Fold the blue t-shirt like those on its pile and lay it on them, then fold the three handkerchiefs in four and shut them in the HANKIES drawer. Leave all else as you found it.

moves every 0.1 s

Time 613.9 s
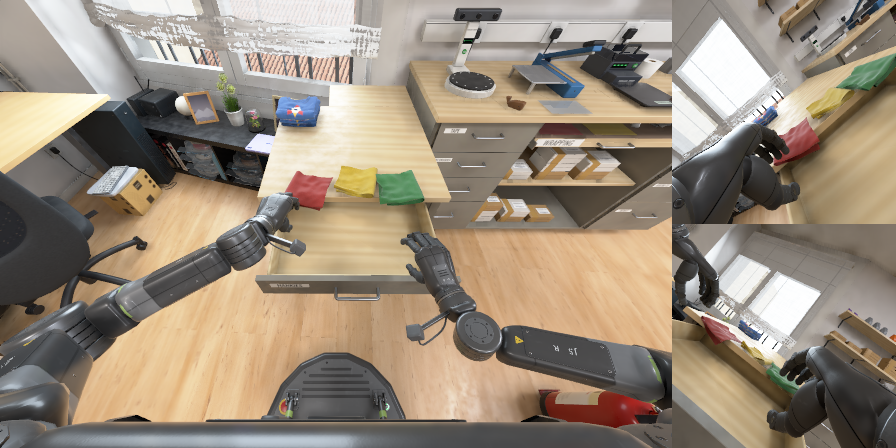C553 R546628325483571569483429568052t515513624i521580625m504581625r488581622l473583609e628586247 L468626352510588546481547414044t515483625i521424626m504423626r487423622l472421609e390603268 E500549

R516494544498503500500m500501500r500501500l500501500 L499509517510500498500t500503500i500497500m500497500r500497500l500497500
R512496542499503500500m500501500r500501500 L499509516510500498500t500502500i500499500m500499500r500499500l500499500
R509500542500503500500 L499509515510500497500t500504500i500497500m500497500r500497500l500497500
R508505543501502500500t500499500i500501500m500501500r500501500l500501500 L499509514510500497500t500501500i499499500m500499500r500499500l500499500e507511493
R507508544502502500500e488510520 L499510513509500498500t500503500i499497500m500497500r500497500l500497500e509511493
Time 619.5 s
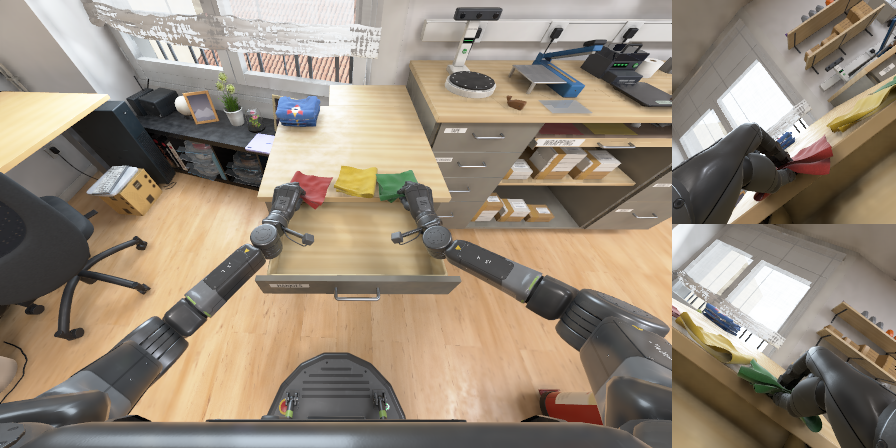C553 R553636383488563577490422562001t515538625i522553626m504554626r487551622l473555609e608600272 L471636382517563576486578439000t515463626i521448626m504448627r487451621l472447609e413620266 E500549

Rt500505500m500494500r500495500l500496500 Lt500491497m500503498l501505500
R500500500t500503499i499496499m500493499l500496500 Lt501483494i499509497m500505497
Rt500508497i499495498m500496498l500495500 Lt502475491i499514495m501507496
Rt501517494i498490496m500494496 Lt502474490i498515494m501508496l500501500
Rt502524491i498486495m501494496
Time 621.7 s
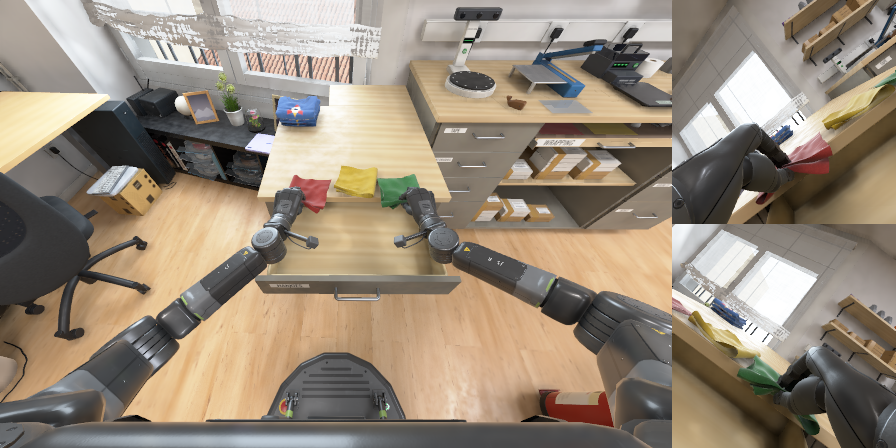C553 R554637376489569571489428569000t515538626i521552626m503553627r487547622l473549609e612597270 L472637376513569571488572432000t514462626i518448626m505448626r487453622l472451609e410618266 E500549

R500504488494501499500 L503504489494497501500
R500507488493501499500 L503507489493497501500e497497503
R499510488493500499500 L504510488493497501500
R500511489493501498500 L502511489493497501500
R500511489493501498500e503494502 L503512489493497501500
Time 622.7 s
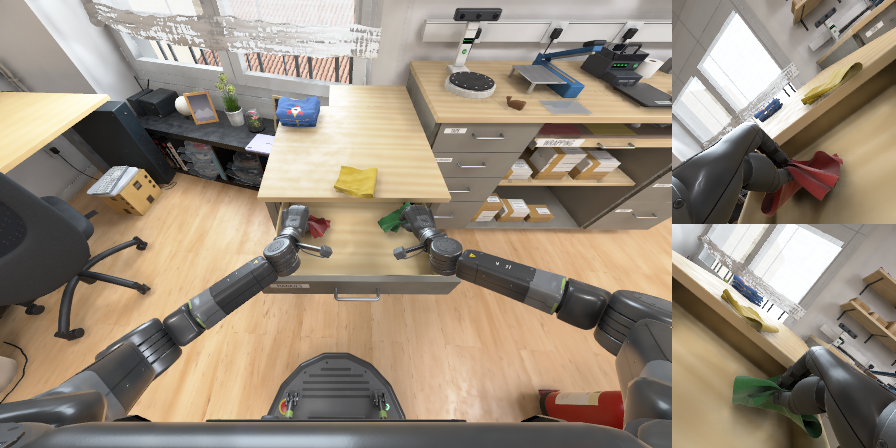C553 R554649365493584553488446583000t515538626i521552626m503553627r487547622l473549609e615593269 L475649364504584554494554416000t514462626i518448626m505448626r487453622l472451609e411620265 E500549

R500510488494500499500 L500509488494498500500
R500509488495500499500 L499509488495498500500
R499507488496500499500 L500508488496499500500
R499507487496500499500 L500507487496499500500
R500506487496500500500 L500506487496499500500
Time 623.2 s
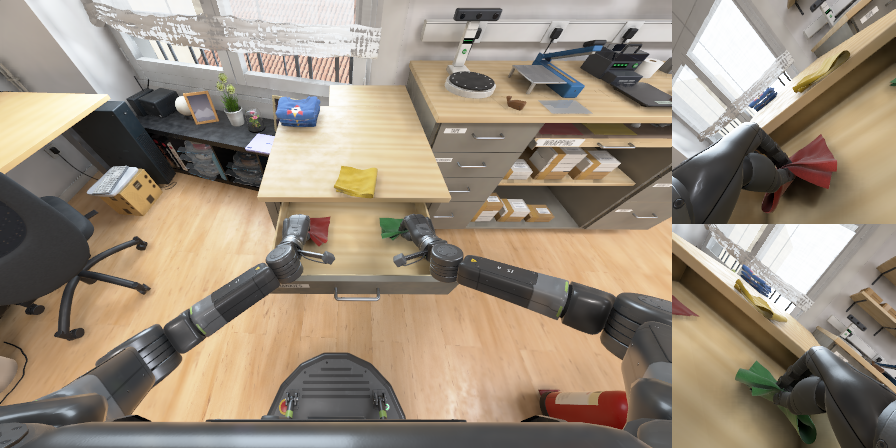C553 R554654358494589546488454588000t515538626i521552626m503553627r487547622l473549609e617592268 L475654358502589546496546411000t514462626i518448626m505448626r487453622l472451609e412621263 E500549

R500505489496500500500 L500505489496499501500
R499503492497500499500 L500503491
R499501496 L500501495499500500500
hold
R500499499
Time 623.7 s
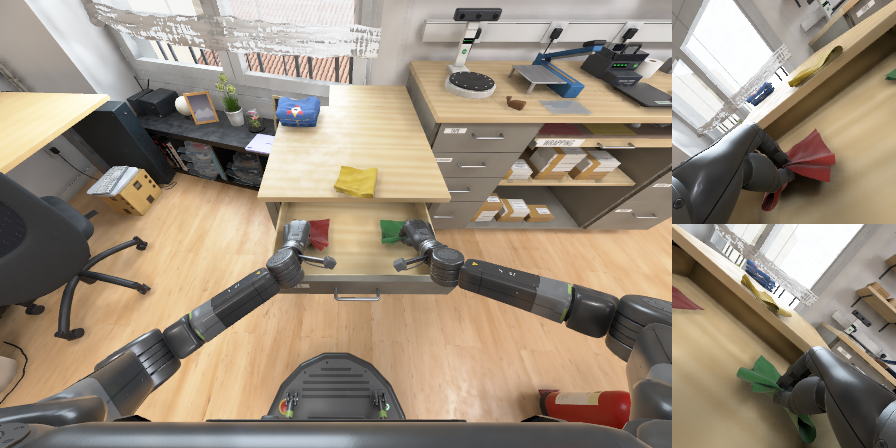C553 R554656355495591542487458590000t515538626i521552626m503553627r487547622l473549609e617592267 L475656354501590543497543410000t514462626i518448626m505448626r487453622l472451609e412622261 E500549

L499499500
hold
hold
hold
R499498499
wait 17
R499504501 L499504500e499499502
R499508502 L499508501
R499510502501500500500 L499511502
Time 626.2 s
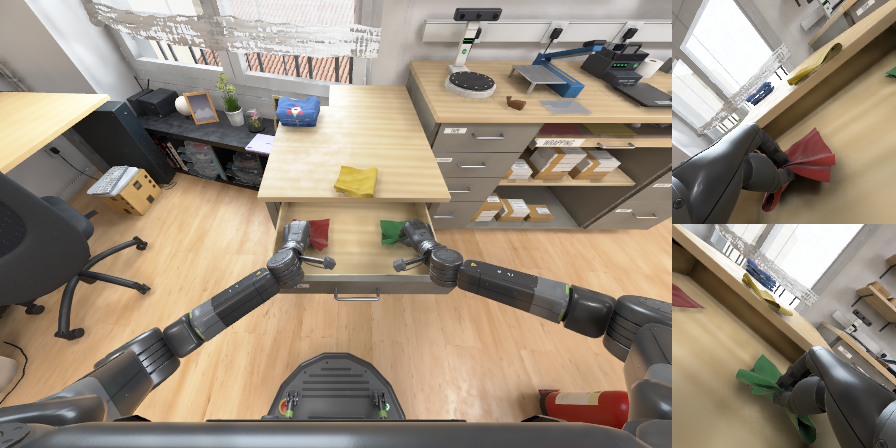C553 R554658355495591542487458590000t515538626i521552626m503553627r487547622l473549609e617593268 L475658354501590543497543410000t514462626i518448626m505448626r487453622l472451609e411621262 E500549

R499510502 L500511502501500500500
R500510502 L500511502
R500509502 L500509502m500508496
R500505500t501512496i499495498m501497498r500502500l499503500e498501502 L500504500t503481493i502511496m500505497r500498500l500497500
R499501497499500500500t501507498i499498499m501498499r500504500l499504500 L499501498499500500500t502489497i503505498m500502498r500496500l499495500
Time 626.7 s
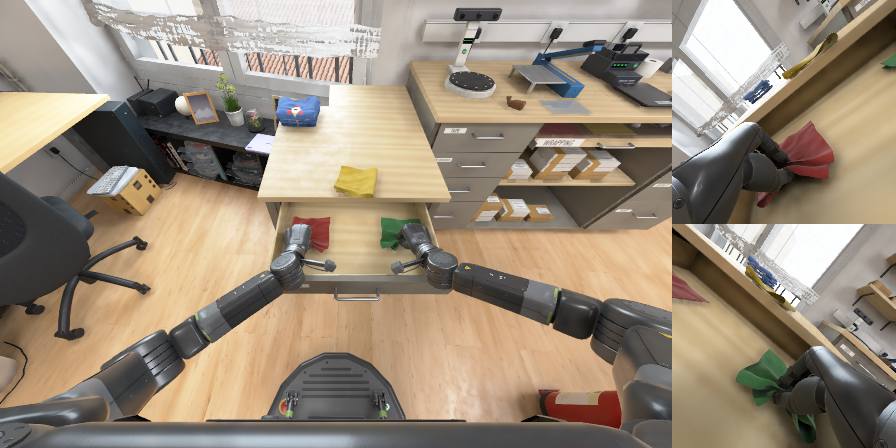C553 R554663356494590543487457589000t514538626i521552626m503553626r487547622l473549609e615595268 L475663355501590543497543410000t514462626i518448626m504448626r487452622l472451609e413623261 E500549

R499499497498500500500t501498499i500508501m501505499r501506498l499511501 L500498496498500500500t501502499i502494500m500494499r500492500l499490501
R499499496497500500500t501504498i500502500m500500499r500505500l500505500 L500498496497500500500t501498499i501499499m500499499r500495500l500495500
R499498496t501498498i500507498m500505499r500508500l501507500 L500498496497500500500t500504499i500494499m500495499r500492500l501494499
R499497496498500500500t500502499i501505498m500499500r499503501l501500500 L500498496498500500500t500502500i500498500m500499500r500497500l501498499
R499497497497500499500t500496499i501515498m500505500r500507500l500506500 L500498496498500500500t500507500i500493500m500493500r500492500l500493500
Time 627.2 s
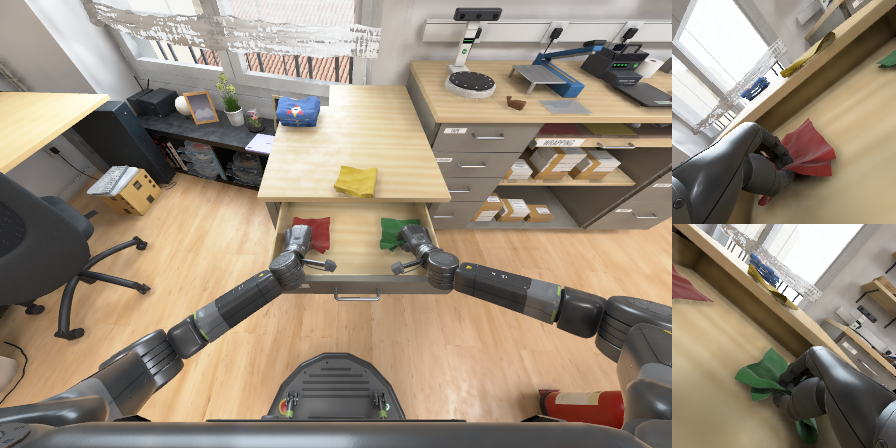C553 R554663354494592539487460591004t515537624i521555625m504557625r488556622l473558609e615594268 L476662353501592540497540408006t515463624i521443625m504443625r487443622l473442609e413622261 E500549

R499497497497500499500t500498500i500505500m500502500r500503500l500503500 L499498496497500500500t500502500i500498500m500498500r500497500l500496500
R499498497t500492500i500506501m500508500r500508500l500507500 L499497497t500507500i500493500m500493500r500492500l500492500
R499498496498500500500t500495501i500499501m500504500r500504500 L500498496498500500500t500502500i500499500m500499500r500498500l500498500
R499498496497500500500t500491500i500506500m500509500r500509500l500509500 L500498496497500500500t500507500i500494500m500493500r500494500l500493500
R499498497t500492500i500507500m500508500r500508500l500509500 L500498496t500508500i500493500m500492500r500493500l500493500
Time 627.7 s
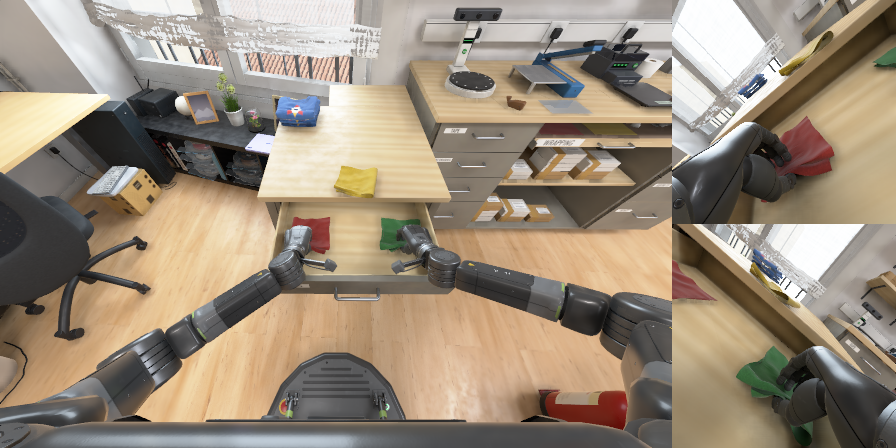C553 R554662352495594535487465593019t515530625i521564625m504564625r487564622l473566609e616592269 L476662351501594535497535406017t515470624i521437625m504437625r487436622l472434609e412622262 E500549

R500498498l500507500 L500498498499500500500l500493500
Rt500496500 Lm500496500
Li500498500
hold
Ri500501500m500501500r500501500 L499499499l500499500
R499498499499500500500 L499498498499500500500
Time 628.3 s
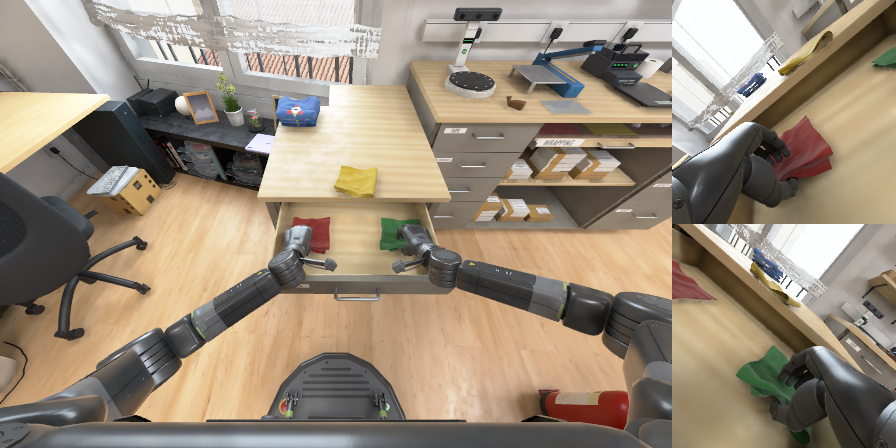C553 R554662352495594534487466593032t515523624i521571625m504571625r487571622l473573609e616592269 L476662351501594534497534406032t515477624i521430625m504430625r487429622l472427609e412622262 E500549

R499496498t500498500i500502500m500502500r500502500l500502500 L499496497i500499500m500499500r500499500
R499491497499500499500m500501500r500501500 L500492497498500500500
R499487496t500497500i500502500m500502500r500502500l500503500 L500488496t500501500l500499500
R500482498 L499483497498500500500e494495506
R500476499501500500500t500497500i500502500m500503500r500503500l500502500 L499478497m500499500r500499500e494494508
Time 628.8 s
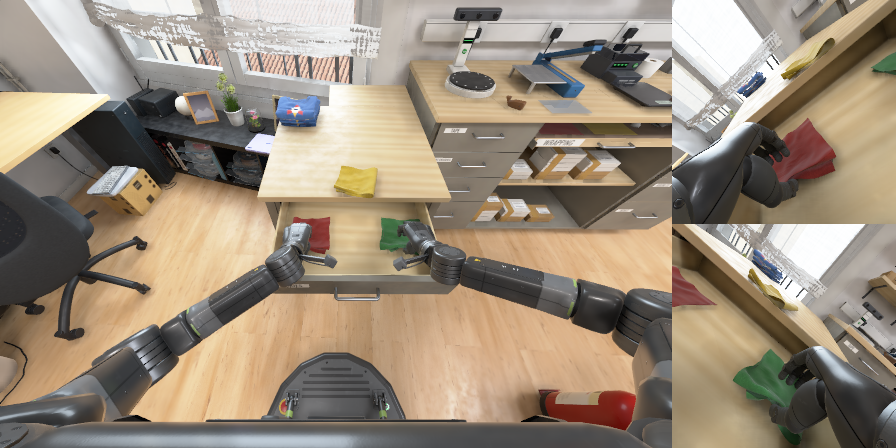C553 R554656351496594533487467593038t515521624i521573625m504573625r487574622l473576609e618589269 L475656349501595531497531405034t514478624i521429626m504429625r487428622l472426609e410620263 E500549

R499469500502500500500i500502500l500502500 L499471499
R499464501502500501500t500498500i500502500m500502500r500502500l500502500e509483500 L500465499t501501500i500499500l500499500
R499466501502500501500t501497500i500503500m500503500r500503500l500503500e507484501 L500465499
R499472502503500500500e505488500 L499468499
R496483503505500500500t500496500i500504500m500504500r500504500l500504500 L496474498500503500500
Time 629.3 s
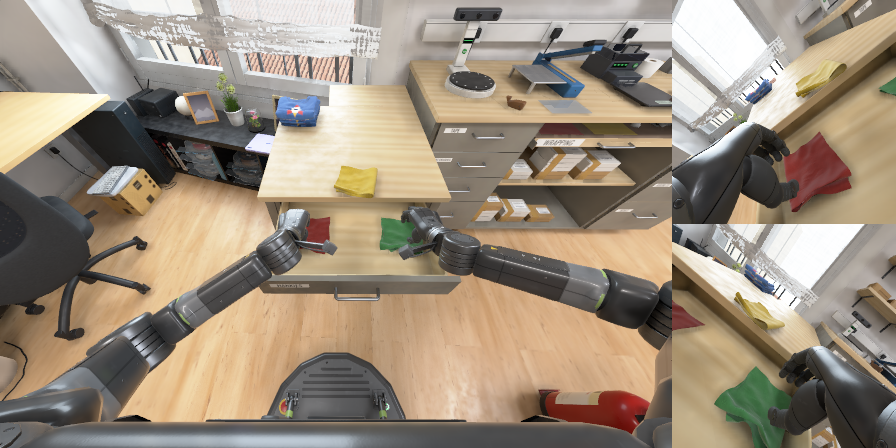C553 R553640352495593538487462592045t515517624i521577625m504577625r487578622l473579609e622582269 L476639349501595531496531405036t515479624i521428626m504428625r487428622l472425609e409617268 E500549

R493491504508500501500t500498500i500502500m500502500r500502500l500502500 L491478498500506500500
R487496506509500502500t500496500i500504500m500504500r500504500l500504500 L484482497500507500500
R481496510510500501500t500498500i500502500m500502500r500502500l500502500 L478482497500506499500
R475497513510500501500t500495500i500504500m500504500r500504500l500504500 L472483496500506499500
R470498515510500501500t500498500i500502500m500501500r500502500l500501500 L466485495500507500500
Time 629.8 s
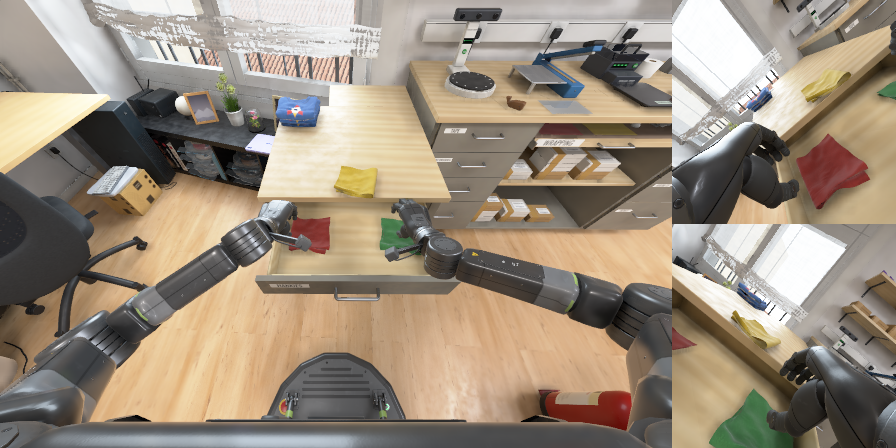C553 R544638357493585552488447584054t515512624i521581625m504582625r487582622l473585609e617589271 L465630347505595531485531406036t515479624i521428626m504428625r487428622l472425609e397610266 E500549

R465498518509500501500t500495500i500504500m500504500r500504500l500503500e474521519 L461488495500507500500
R461498520509500501500t500498500i500502500m500502500r500502500l500501500e469521521 L459490495500507500500e459467482
R456498523510500502500t500495500i500505500m500505500r500505500l500504500e463522522 L464493495500506500500
R455499523510500502500t500498500i500502500m500502500r500502500l500502500e459521520 L472495496500504500500
R461500520508500501500t500496500i500504500m500504500r500504500l500503500 L484497498
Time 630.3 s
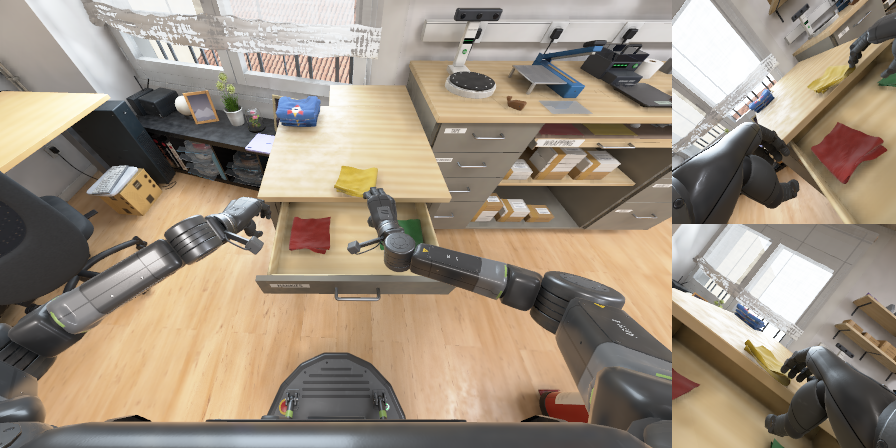C553 R523637369491575566490434574063t515508624i522586625m504586625r487587622l473589609e600600281 L448627345508595530476531408036t515479624i521428626m504428625r487428622l472425609e379595257 E500549

R471500515506500501500l500502499
R484499509 L501499499
hold
Rl499503499
R501499498 L501499499
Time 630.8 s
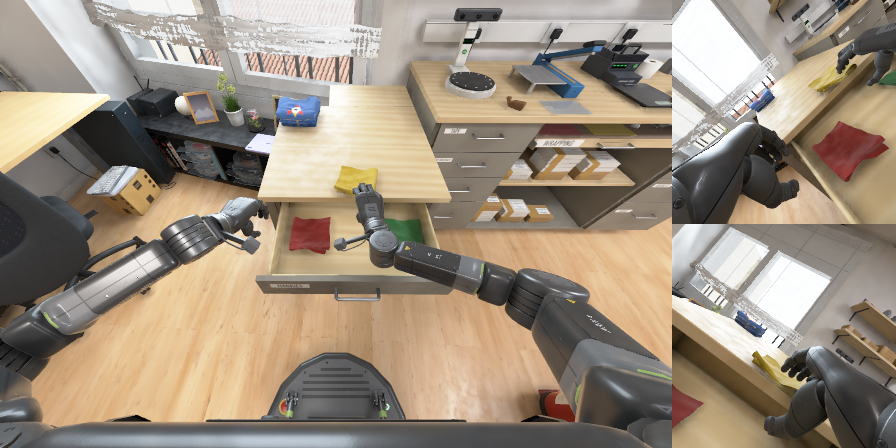C553 R517637373490572568490431572068t515505624i522588625m504588625r487589622l473588610e592603284 L447627345508595530476531408036t515479624i521428626m504428625r487428622l472425609e378594256 E500549

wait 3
R502500499 L501500500
hold
hold
L501499499
hold
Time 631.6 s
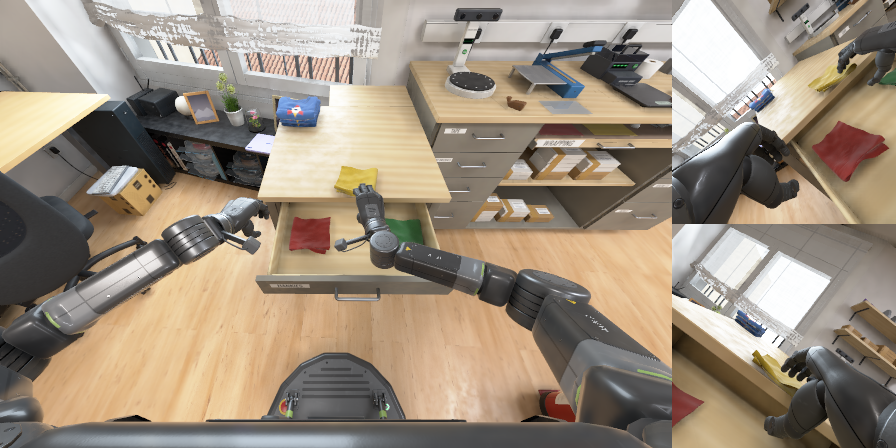C553 R517637373490572568490431572068t515505624i522588625m504588625r487589622l473588609e592603284 L447627345508595530476531408036t515479624i521428626m504428625r487428622l472425609e378594256 E500549

R499499506501501500500
R498500517
R497501524501502500500
R497502524501503500500e483499512
R498503521e485499511
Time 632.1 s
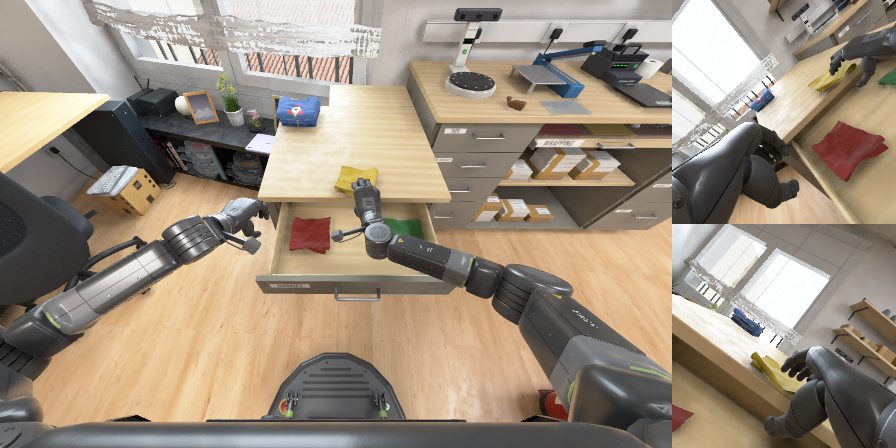C553 R516638381492571570492430571068t515505624i522588625m504588625r487589622l473588609e586604288 L448627345508595530476531408036t515479624i521428626m504428625r487428622l472425609e378594256 E500549

R499505518501501500500e487499508
R499506515
R499508511
R500510508
R501512504
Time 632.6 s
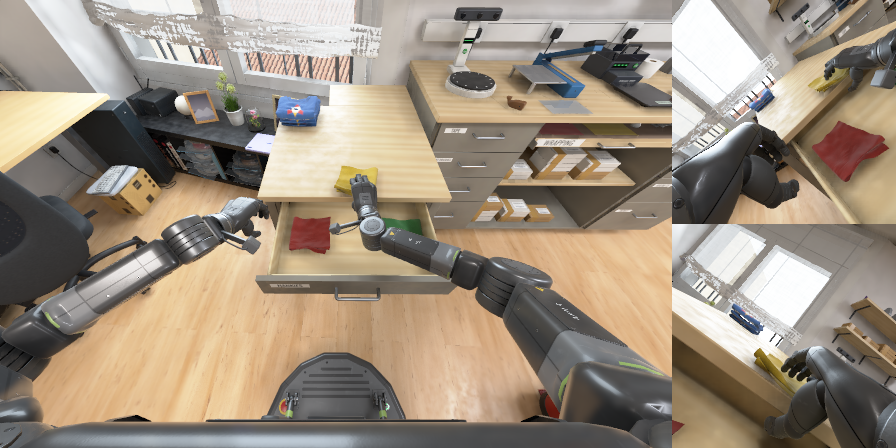C553 R515643389493571570493429570068t515505624i522588625m504588625r487589622l473588609e580604290 L448627345508595530476531408036t515479624i521428626m504428625r487428622l472425609e378594256 E500549

R501509501
hold
R501501497i499499500
R501501494
R501501491m500498500
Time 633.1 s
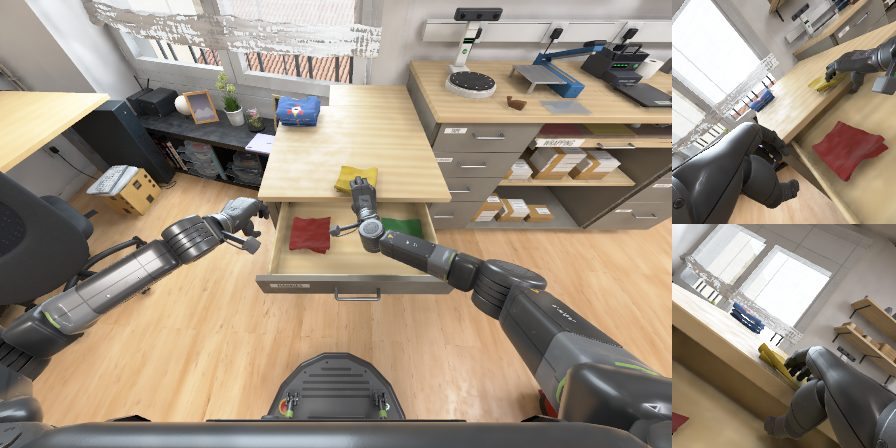C553 R515645389493570571493429570070t515505624i521590625m504590625r487589622l473588609e579605290 L448627345508595530476531408036t515479624i521428626m504428625r487428622l472425609e378594256 E500549

R501501487i500498500
R501501484i500497500
R502500483m501497499
R501500485m501496499
R501501487i500497501m501496500e507500497
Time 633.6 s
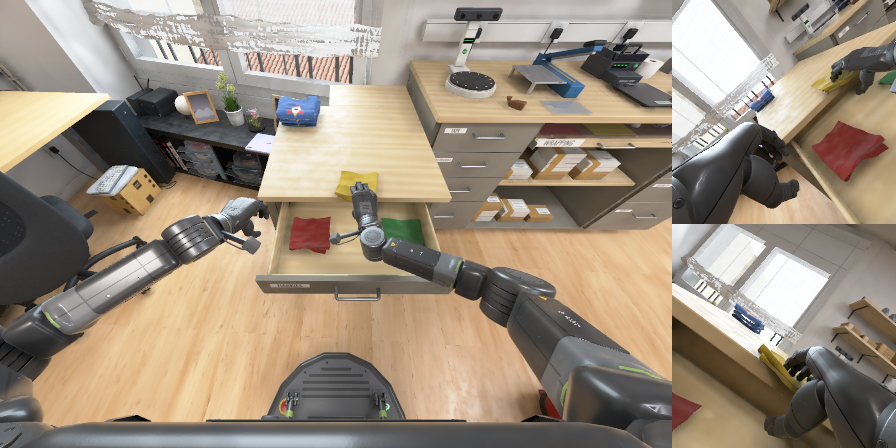C553 R515645382493570571493429570069t515505624i521589625m504589625r487589622l473588609e583607286 L448627345508595530476531408036t515479624i521428626m504428625r487428622l472425609e378594256 E500549

R501498490i500497501
R501491494
R501490498500500500500i500497500m500498500
R501493502502500500500i500500499m499501500
R501497507503501500500i500502499
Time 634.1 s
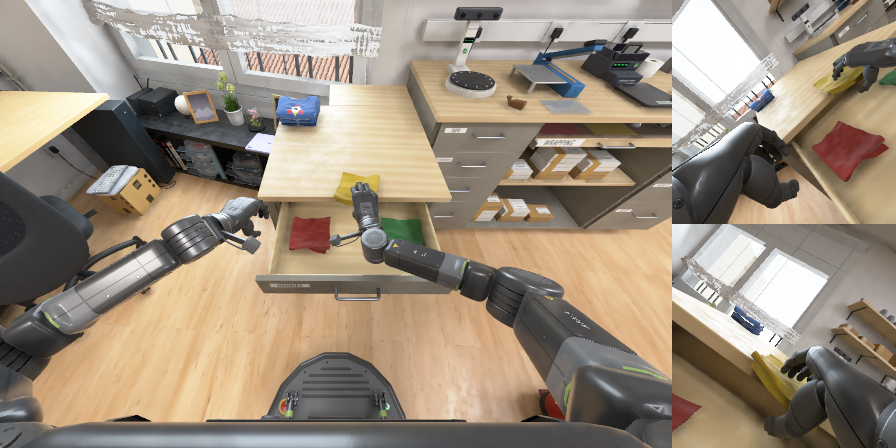C553 R515642380493570571493429570066t515505624i521586626m505586625r487589622l473589609e585606286 L448627345508595530476531408036t515479624i521428626m504428625r487428622l472425609e378594256 E500549

R500499512504501501500i500502500m499502500
R500499512503501501500m500501500
hold
R501498501
hold
hold
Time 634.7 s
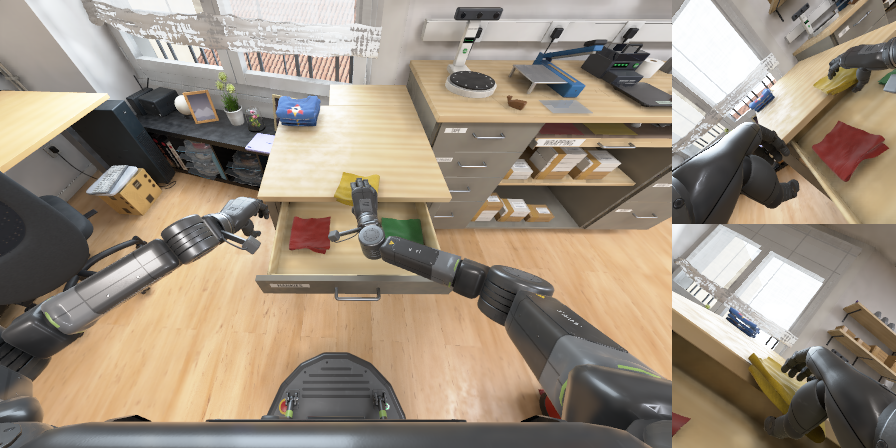C553 R515642384494567574494426567068t515505624i521588626m504588625r487589622l473589609e582606287 L448627345508595530476531408036t515479624i521428626m504428625r487428622l472425609e378594256 E500549

R500500504501501500500t500501500r500499500l500501500
R500502508502501500500i500501500
R499501507503501500500i500499500
R500500504503501500500t500503500i500498500m500497500r500497500l500498500
Ri500499500m500499500
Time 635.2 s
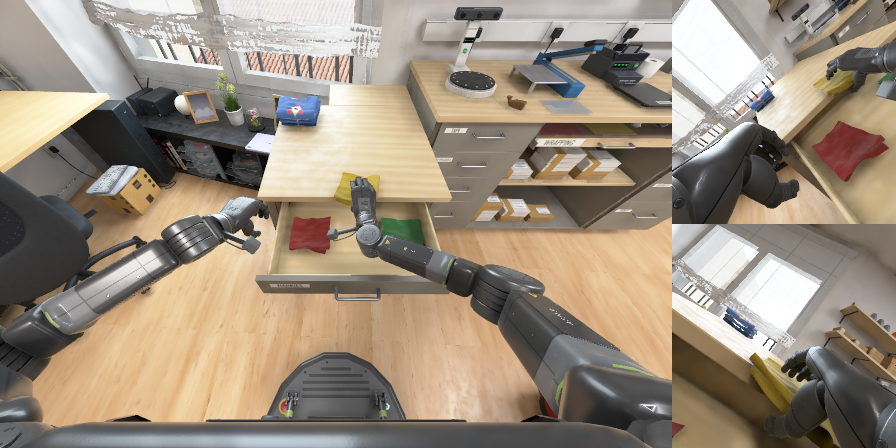C553 R515643387495565576495424564066t515506624i521587626m504588625r487588622l473589609e579607288 L448627345508595530476531408036t515479624i521428626m504428625r487428622l472425609e378594256 E500549

R501498498501500501500t501509500i500497500m500497500r500495500l500495500
R500496496501500501500t500504500i500496500m500496500
R501496494502500500500t500505500m500495500r500495500l499495500
R501496494i500496500m500495500r500496500
R501497495t500504500i500495500m500495500r500495500l500495500
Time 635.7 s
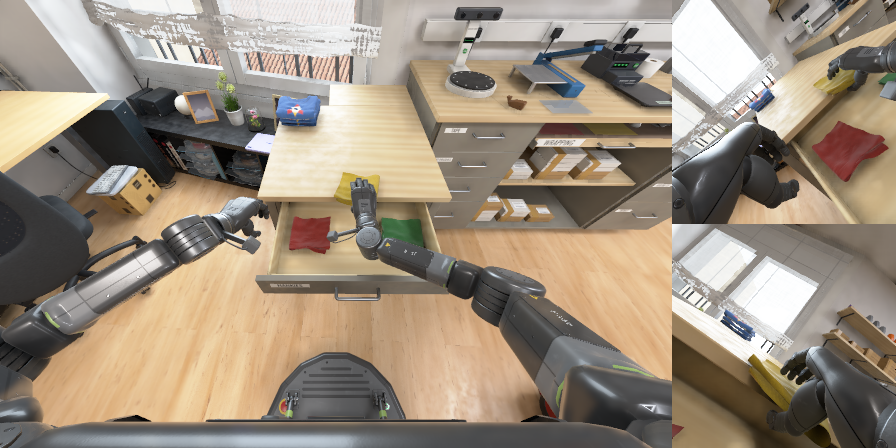C553 R515641386495563578495422563054t515513624i521583626m504582625r487581622l472582609e579607287 L448627345508595530476531408036t515479624i521428626m504428625r487428622l472425609e378594256 E500549

R501496495t500504500m500495500r500496500
R502496495t500504500i500495500m500495500r500495500l500495500
R501495495t500504500i500495500m500495500r500496500
R500495495t500504500i500495500m500495500r500495500l500495500e503497501
R501495495t500504500i500494500m500495500r500496500
